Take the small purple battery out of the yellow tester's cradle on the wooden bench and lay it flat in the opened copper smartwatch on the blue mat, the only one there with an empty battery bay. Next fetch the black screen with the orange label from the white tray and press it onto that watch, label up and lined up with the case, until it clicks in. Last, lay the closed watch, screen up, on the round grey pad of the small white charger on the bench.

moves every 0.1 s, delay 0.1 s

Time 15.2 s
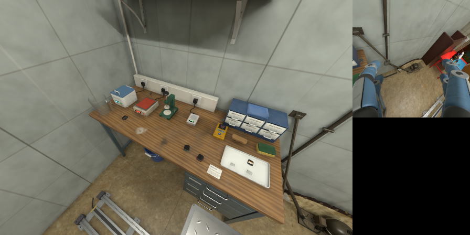C545 R667585287578559521547467418126t518426647i518574647m482574647r482426647e572473239

hold
R495504506500499501500t500504500i500496500m500496500r500504500
R487510515500497501500t500507500i500493500m500493500r500507500
R479516525501495502500t500510500i500490500m500490500r500510500
R474520531501494502500t500510500i500490500m500490500r500510500
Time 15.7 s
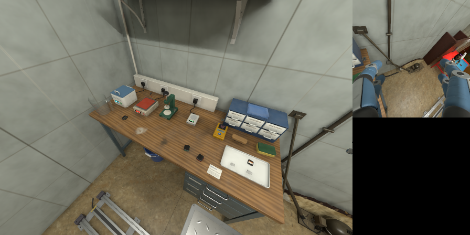C545 R663588291577560523549467419121t518432647i518568647m482568647r482432647e573473241

R471522535501493503500t500509500i500490500m500490500r500510500
R469524537501492503500t500507500i500489500m500489500r500511500
R468524537501492503500t500505500i500489500m500489500r500511500
R468524538501492502500t500505500i500489500m500489500r500511500
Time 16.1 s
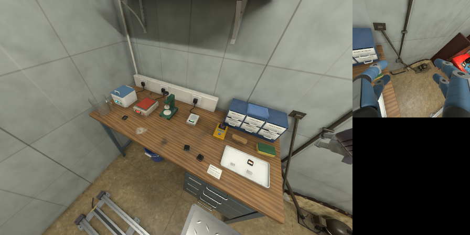C545 R651597306572562531558470424097t518443647i518555647m482555647r482445647e575475249

R469523537501493502500t500506500i500489500m500489500r500511500
R469524537502493502500t500507500i500489500m500489500r500511500
R469524537502492502500t500508500i500489500m500489500r500511500
R469524537502492502500t500509500i500489500m500489500r500511500
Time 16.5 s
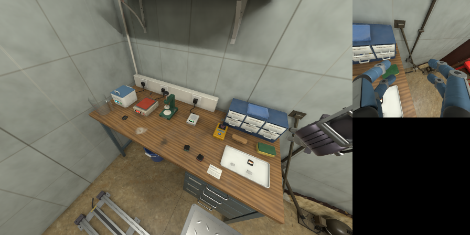C545 R638607322567563539566473430077t518450647i518543647m482543647r482457647e576480263

R469523537502493502500t500509500i500488500m500488500r500512500
R469524537503494502500t500509500i500488500m500488500r500512500
R469524537503494502500t500509500i500488500m500488500r500512500
R469524537503493502500t500509500i500488500m500488500r500512500
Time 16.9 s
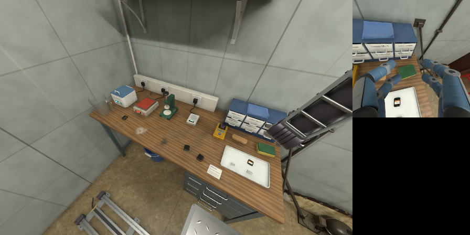C545 R625617338561564547573477436052t518461647i518529647m482529647r482471647e574487277

R469523537504494502500t500510500i500494500m500494500r500506500
R469524537505494502500t500511500i500494500m500494500r500506500
R469524537505494502500t500512499
R469524537505495503500t500503499i500497499m500497499r500503499
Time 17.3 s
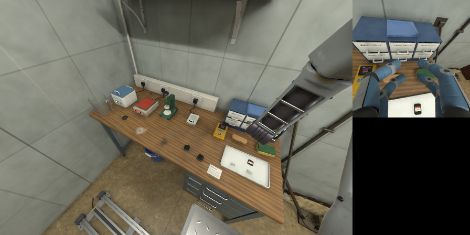C545 R612627354555562556579483441031t518474647i518520647m482520647r482480647e570496291

R469523537506495503500t500508497i500487495m500487495r500513495
R469524537506495502500t500501501i500499500m500499500r500501500
R469524536507495502500t500503501i500502501m500502501r500498501
R469523536507496503500i500505502m500505502r500495502
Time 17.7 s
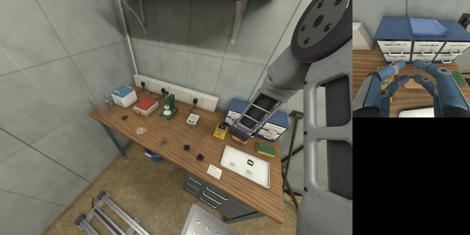C545 R598637369549559564583490445018t518480646i518513645m482513645r482487645e564507303

R473521533507497503500t500502500i500503501m500503501r500497501
R476518528506497502500
R481515522505497502500i500501500m500501500r500499500
R486511517504498502500
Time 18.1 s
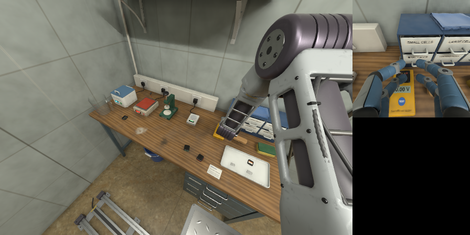C545 R589645381545555570585497448021t518481647i518518647m482518647r482482647e558519312

R492507510
R496502504501499500500
hold
hold
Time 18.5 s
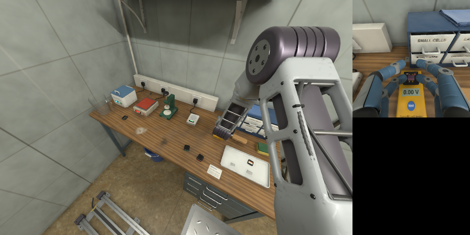C545 R584648386543553573586500450021t518481647i518518647m482518647r482482647e556523315

R501511504
R502521508
R502526511500501501500
R502521509
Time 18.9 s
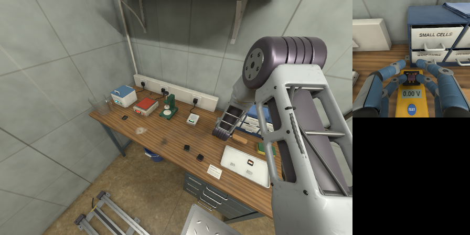C545 R585654388543553573586500450021t518481647i518518647m482518647r482482647e556527317

R502517507
R502511504
hold
R501502500
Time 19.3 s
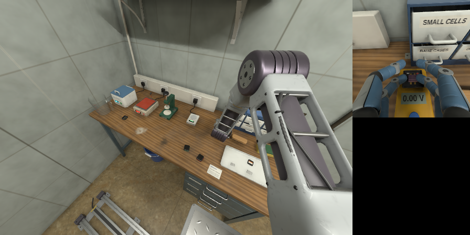C545 R586659391543553573586501449021t518481647i518518647m482518647r482483646e557535320

hold
hold
Rt500502500i500498500m500498500r500501501
Rt500505500i500495500m500495500r500504501
Rt500505500
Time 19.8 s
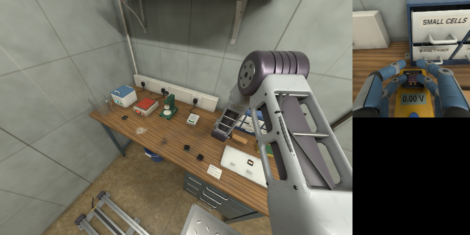C545 R586660391543553573586501449020t518482647i518518647m482518647r482483646e557535320

Rt500505500i500495500m500495500r500505500
R500501500t500505500i500495500m500495500r500506500
Rt500505500i500495500m500494500r500506500
Rt500505500i500495500m500494499r500507499
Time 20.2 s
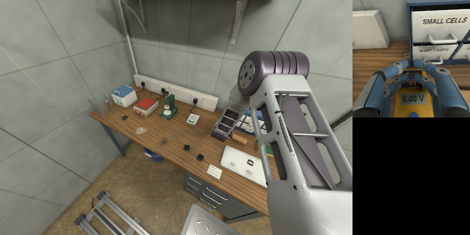C545 R586660391543553573586501449008t518488647i518512647m482514647r482487647e557535320

Rt500505500i500495500m500493499r500508499
Rt500505500i500495500m500497499r500503499
Rt500502499i500496498m500492497r500509497
Rt500505497i500491495m500487494r500514494
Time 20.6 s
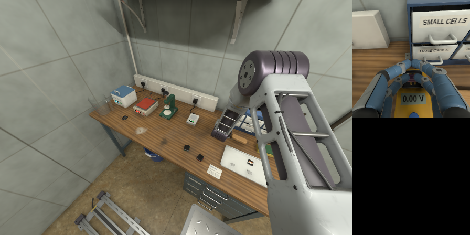C545 R586660391543553573586501449000t518494647i518507647m482513648r482488648e557535320

Rt500501498i500496497m500491496r500509496
R499499499
R495490492m500491497
R492479484499500499500
R494471473498500499500
